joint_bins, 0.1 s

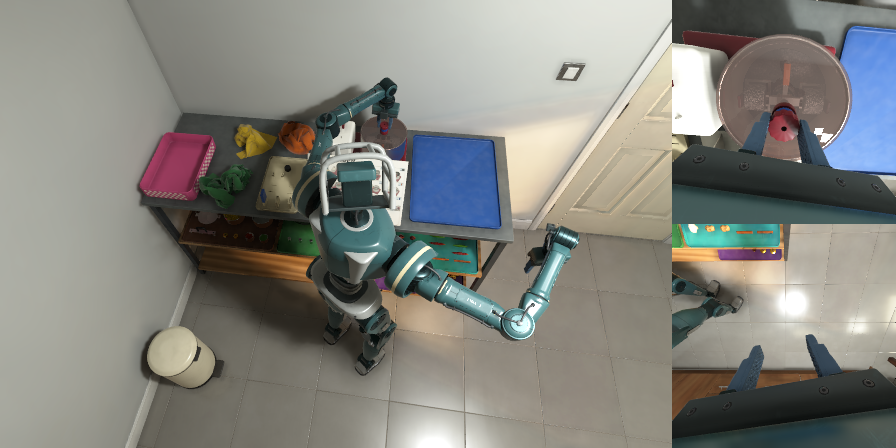R joints 83 80 -69 93 -90 104 -37, 408 -486 283, -1 1 -100, 76 -65 -1, 60. L joints 89 40 -82 52 85 -96 41, 597 367 236, 0 0 -100, 48 -88 0, 38. Torso joints 493. Base. Camera -463 -465 1578, 35 40 -85, 71 -71 -4

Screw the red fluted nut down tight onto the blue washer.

128 128 128 128 128 128 128 139 127 129 129 131 126 129 88 0 128 128 128 128
